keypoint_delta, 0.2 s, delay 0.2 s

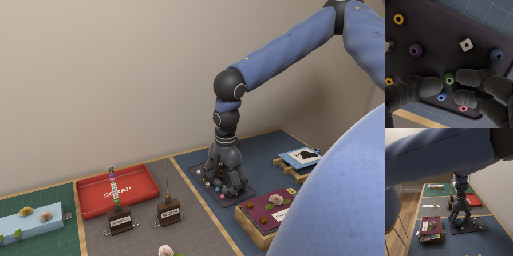R 97 599 726, 1 100 0, 74 -1 -67, 16, tips 0 -20 159, 15 18 160, -15 18 160. Camera 609, 0 46 89, 100 1 0

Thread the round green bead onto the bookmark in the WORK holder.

R500501500508499491490500507t500507500i500495500m500495500
